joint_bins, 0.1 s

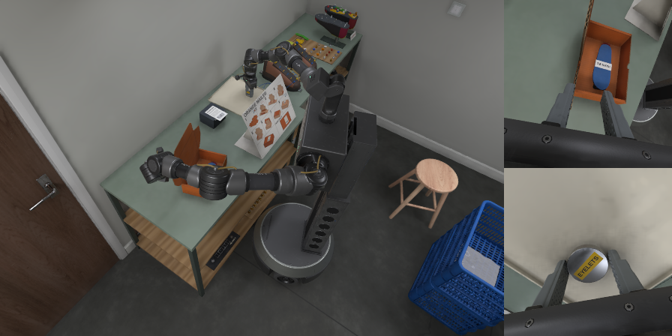R joints 88 58 -124 56 -59 18 -124, 497 -644 18, 0 0 -100, 62 -78 0, 54. L joints 107 29 -125 59 -46 62 -130, 653 236 250, -10 -64 -76, -99 4 10, 36. Torso joints 744. Base. Camera 195 1020 1443, 8 -59 -80, -97 -22 6

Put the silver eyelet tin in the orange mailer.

129 129 128 130 128 127 129 111 128 128 128 128 128 128 128 84 128 128 128 128
